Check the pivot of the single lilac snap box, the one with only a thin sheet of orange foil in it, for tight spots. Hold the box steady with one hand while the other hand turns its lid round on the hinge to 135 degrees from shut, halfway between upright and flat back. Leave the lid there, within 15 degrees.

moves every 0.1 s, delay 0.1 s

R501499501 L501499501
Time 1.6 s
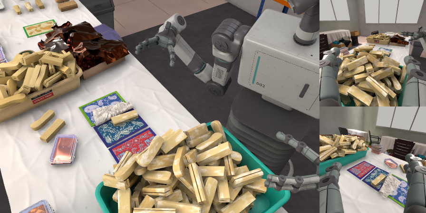C547 R498655462462507408409481536126t500425646i512574647m488574647e578722499 L572636334411507545545507589126t500575645i512426647m488426647e695691333

R501497501 L501496501
R501491502e502492503 L501490502e499492501
R501484502499500501500e505484504 L502483503499500501500e500484504
R502478503e507477505 L502476503e500477506
R502475502e504475507 L502474502e499474505
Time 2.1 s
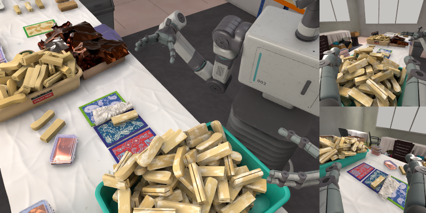C547 R498649462462506408409480536126t500425646i512574647m488574647e579716501 L573629335411506545545508589126t500575645i512426647m488426647e696685334

R501471501e500474510 L501471501e497472504
R500474500e501475508 L500474501e498473505
R500478500e504476505 L500478500e499475506
R500478501e504476505 L501478500e499476505
R501478501e504476505 L501478500e500476506
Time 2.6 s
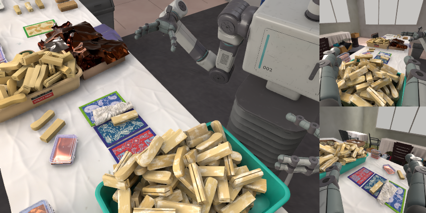C547 R498636462462506408409480536126t500425646i512574647m488574647e580703505 L573616335411507545545508589126t500575645i512426647m488426647e695671337

R501477501e503476506 L500477501e499475505
R500478501e503477507 L500478501e499476505
R500477500e503476508 L500478500e499476505
R500479501e504477506 L500480500e499477505
R501479501e504477506 L501479500e499477505
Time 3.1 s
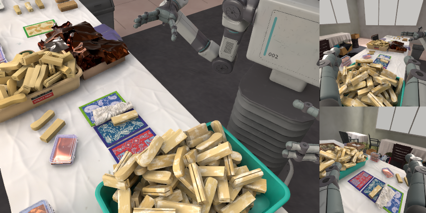C547 R498624462462506408409480536126t500425646i512574647m488574647e582691508 L573605334411507545545508589126t500575645i512426647m488426647e695659340

R501480500e504477507 L501480501e499478505
R500479500e503477508 L500480501e499478504
R500480500e503477509 L500480500e498478504
R500481500e505477509 L500482500500500499500e498479505
R500485500e508477507 L500486500e500481506
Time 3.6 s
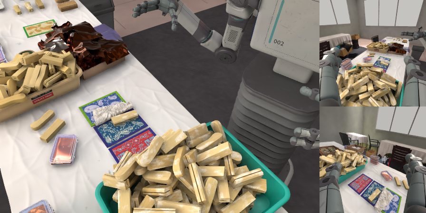C547 R498614462462506408409480536126t500425646i512574647m488574647e584679512 L572595334411507545546508589126t500575645i512426647m488426647e694647342

R501491501501500499500e508482507 L500491500e500488505
R501497501e505491507 L501497500
Re501499504 L501500500501500500500
hold
hold
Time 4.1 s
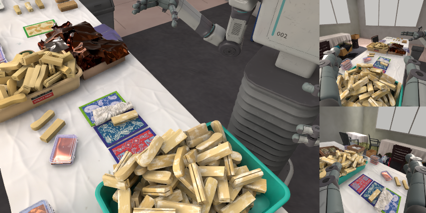C547 R497613462462508408409481536126t500425646i512574647m488574647e586674515 L572594334411507545546506589126t500575645i512426647m488426647e694645344

hold
hold
R501497501499500500500
R499497500497500498500
R497496500495501496500 L500498501
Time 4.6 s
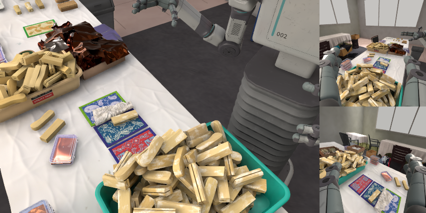C547 R497612462462506408408483536126t500425646i512574647m488574647e586674514 L572593334411507545545507589126t500575645i512426647m488426647e694645344

R495495500494501494500
R494494500492501492500e498501500
R493493500490501490500e498501499
R492492499488501489500e498502496
R490491499486501487500e497502494
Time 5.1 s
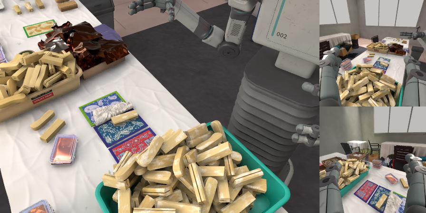C547 R493609461461498408408503539126t500425646i512574647m488574647e585675513 L572593334411507545545507589126t500575645i512426647m488426647e694645344

R487491499484501484500e496502493
R486490499482501482500e496503492
R485490500480500481500e496503492
R483491500478499479500e495503491
R481491500477498477500e494503490
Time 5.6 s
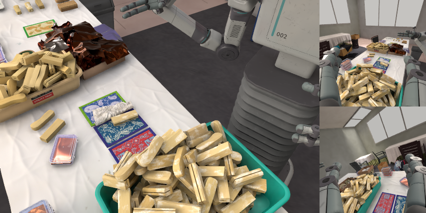C547 R485605460457481412416546530126t500425646i512574647m488574647e582676509 L572593334411507545545507589126t500575645i512426647m488426647e694645344

R480491500476498476500e494502490
R478492500474497475500e495502489
R477493500471495473500e494503488
R476495500470494472500e494503487
R473497500469493470500
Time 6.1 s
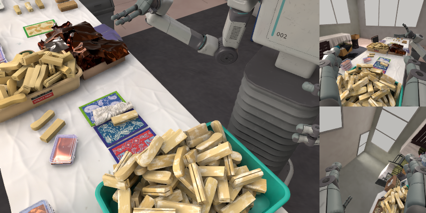C547 R473601460450462422449585491126t500425646i512574647m488574647e579677504 L572594334411507545545507589126t500575645i512426647m488426647e694645344

R473499500468492470500
R472502499467491470500
R471504497466489470500
R470506496464488469500
R470509495464488469500
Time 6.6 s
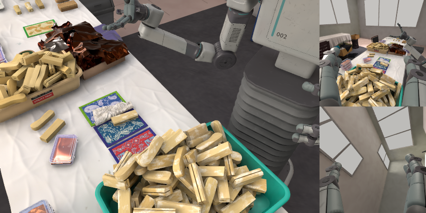C547 R456603459438451439504575434126t500425646i512574647m488574647e574678496 L572593334411507545545507589126t500575645i512426647m488426647e694645344

R470513493462487468500
R470515490461487469500
R470519488460487469500e492499484
R472521486460487470500e492499484
R473523483459487469500e492499484
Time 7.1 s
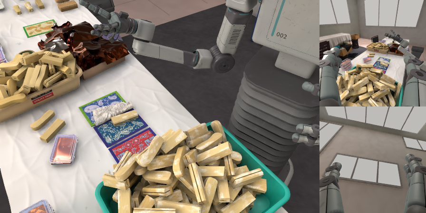C547 R440612453423454457548501412126t500425646i512574647m488574647e570678488 L572593334411507545545507589126t500575645i512426647m488426647e694644344

R475525480459488470500
R477527478459489471500
R479529476460490472500
R481530474460491472500
R484531472461493473500e491497486
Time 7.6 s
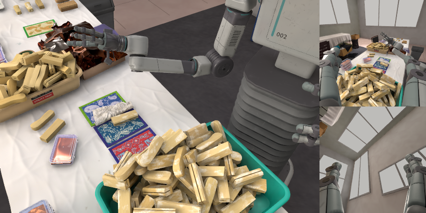C547 R427628441409471469541422453126t500425646i512574647m488574647e566677480 L572593334411507545545507589126t500575645i512426647m488426647e694645344

R488531471463495474500e491497488
R490531470463496474500e491497488
R493531470464497475500e492496488
R496530470465499476500e492496489
R499529470467501477500e492496489
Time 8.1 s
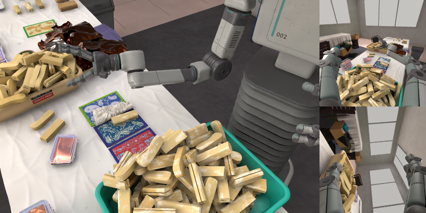C547 R422646425404496474499401517126t500425646i512574647m488574647e563675473 L572593334411507545545507589126t500575645i512426647m488426647e695644344

R501528470469502478500e492496489
R503527471470503479500e492496489
R505525473473504480500e493496489
R506525474475505481500e493496489
R507522476477506482500e493495489
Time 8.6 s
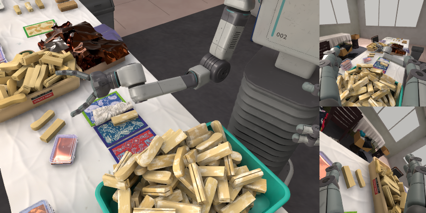C547 R423661410405520476469429564126t500425646i512574647m488574647e560673467 L572593334411507545545507589126t500575645i512426647m488426647e695645344

R508521478479507483500e494495490
R509518479480507485500e494495490
R510517482483508486500e495496491
R510515484485508487500e495496492
R509513486487507489500e495496493
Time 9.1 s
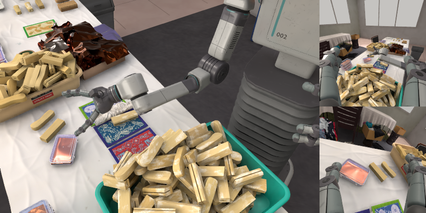C547 R428672399410538479466465587126t500425646i512574647m488574647e557671463 L572593334411507545545507589126t500575645i512426647m488426647e695645344

R508512488488506490500e496496493
R508510490489506491500e496497493
R507508492491506492500e496497494
R506507493493505494500e497497495
R505504494495504495500e497497496
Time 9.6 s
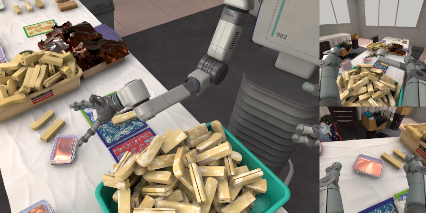C547 R432678393414547481472486595126t500425646i512574647m488574647e556670460 L572593334411507545545507589126t500575645i512426647m488426647e695645344

R505503496496503496500e498498497
R503501498497502498500e498499497
R502500500498501499500
hold
R500499501
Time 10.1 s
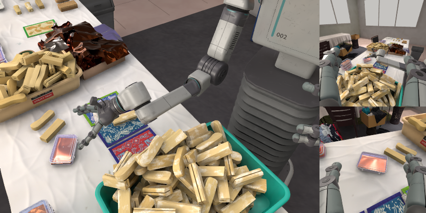C547 R433680392415550482475492596126t500425646i512574647m488574647e556669460 L572593334411507545545507589126t500575645i512426647m488426647e695645344

hold
hold
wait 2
R501497502
hold
hold
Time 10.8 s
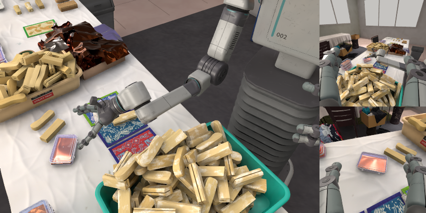C547 R433679392415550482475492596126t500425646i512574647m488574647e556669460 L572593334411507545545507589126t500575645i512426647m488426647e695645344

hold
R500498501
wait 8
R498503500500501500500
R494508499500502500500
R490514497500503500500
R488518496500504500500
R487520495500504500500
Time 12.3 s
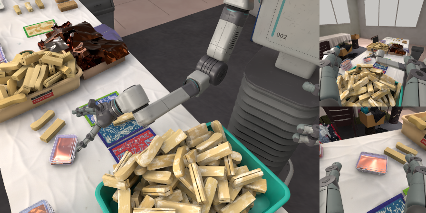C547 R430684391415550485478491597126t500425646i512574647m488574647e553667457 L572593334411507545545507589126t500575645i512426647m488426647e695645344

R487520496500504500500
R488520497500504500500
R489520498500504500500
R492516499499503500500
R495511500499502500500
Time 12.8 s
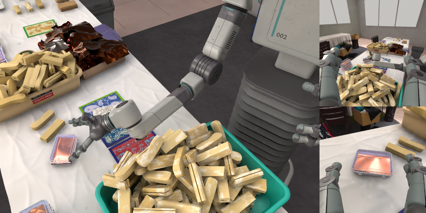C547 R424695389414550492485491599126t500425646i512574647m488574647e547663453 L572593334411507545545507589126t500575645i512426647m488426647e695645344

R498505500
hold
hold
hold
R500501501 L501499501494500503500t500494500i500506500m500506500
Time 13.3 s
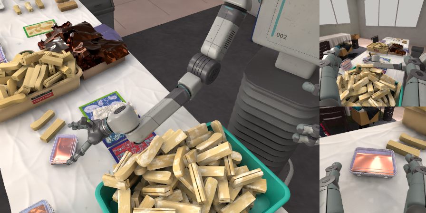C547 R423698388414550492487492599126t500425646i512574647m488574647e546662453 L572593334411507545545507589126t500575645i512426647m488426647e695645344

R499505501 L501499501487501507500t500489500i500511500m500511500
R497508501 L500498501476502512500t500488500i500512500m500512500
R496509501 L500498501467503516500t500490500i500511500m500511500
R497510501 L500498502461503520500t500493500i500511500m500511500
R497511502 L501499502456503523500t500494500i500511500m500511500
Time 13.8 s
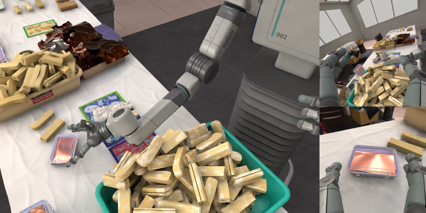C547 R421703388414550492487492599126t500425646i512574647m488574647e544661453 L572593334411507545541556572101t500560646i512442647m488442647e691647345

R497509501 L501499502454503523500t500495500i500510500m500510500
R498507501t500503500i500497500m500497500 L501498501454504523500t500494500i500504500m500504500
R499505501t500505500i500495500m500495500 L500498501454504523500t500493500i500504500m500504500
R500503501 L500499501453504524500t500501500
R500500500t500504500i500496500m500496500 L501499501454503523500t500493501i500510500m500510500
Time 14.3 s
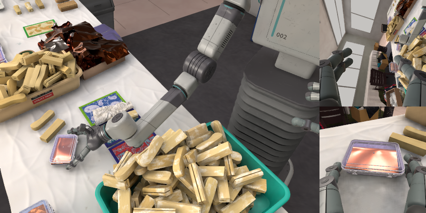C547 R420707388414550492487492599123t500430646i512569647m488569647e541660453 L572593334411507545508600499084t500553646i512451647m488451647e687651348

Rt500504500i500496500m500496500 L501499501455503523500t500499500i500501500m500501500
Ri500496500m500496500 L501499501454504524500t500495500i500502500m500502500
Rt500498500i500501500m500496500 L500499502455504523500t500499499i500496500m500496500
Rm500496500 L500498501454503523500t500499499
Rt500510502i500492502m500494501 L501498501455503523500
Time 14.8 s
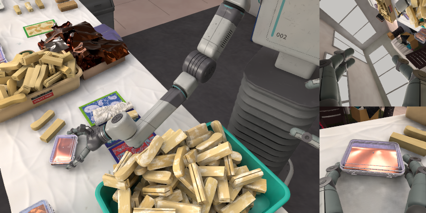C547 R420707388414550492487492599120t500429645i512569647m488564647e541660453 L572593334411507545468562428079t500549646i512453647m488453647e683653350

Rt500523504i500483503m500488503 L501498501458504522500
Rt500532503i500476503m500481503 L501498501462503519500
Ri500476503m500478503 L501498501471502514500
L501499502482501509500
L500499501491501505500
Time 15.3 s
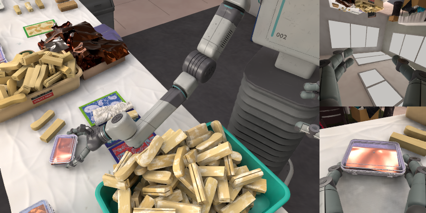C547 R420707388414550492487492599114t500435646i512567647m488565647e541660453 L572593334411507545455500411080t500549645i512452647m488452647e680654351

hold
hold
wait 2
L502498502
L502497503
hold
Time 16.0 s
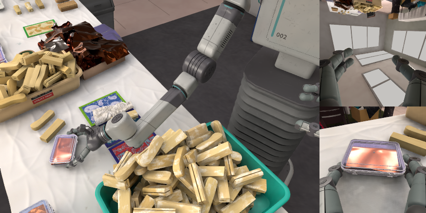C547 R420707388414550492487492599114t500435646i512567647m488565647e541660453 L572593334411507545454498411080t500549645i512452647m488452647e680654351

hold
hold
R501495502 L500499503499500500500t500494497i500505498m500505498
R503491503500499500500 L499499506498501500500t500489492i500511491m500511491
R505485503500497500500 L497500510497501500500t500488489i500512488m500512488
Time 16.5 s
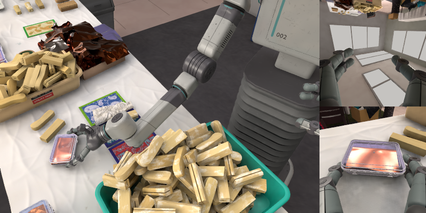C547 R420706389414550492486492599114t500435646i512567647m488565647e542661453 L572593335411507546454497411069t500544643i512457645m488457645e680654351

R508480505500496500500 L495500515496502500500t500488487i500512486m500512486
R512478508500496500500 L493501520494503499500t500490491i500509491m500509491
R518480511500495500500 L491501525492504499500t500494499i500499501m500499501
R526481516500494500500e524518522 L488504529491504499500t500497503i500502502m500502502
R533483520500493500500 L486505531491504499500t500507504i500502498m500502498
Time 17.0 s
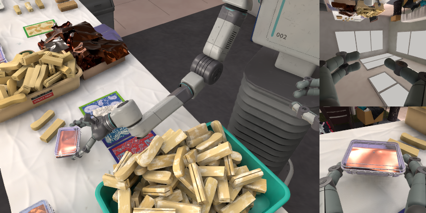C547 R428696393415550484477492597114t500435646i512567647m488565647e553669460 L567595346414514549449487415045t500530633i512467635m488467635e678654351

R538488522500492501500 L485506535490505499500t500502497i500502496m500502496
R541492524500492501500 L484508538488506498500t500500496i500501497m500501497
R541495524500492500500e532514537 L482511540487506498500t500496496i500501499m500501499
R541496524500492500500e530511539 L481514540487506498500
R541498524500492500500e529508540 L480516541487507498500i500504499m500504499
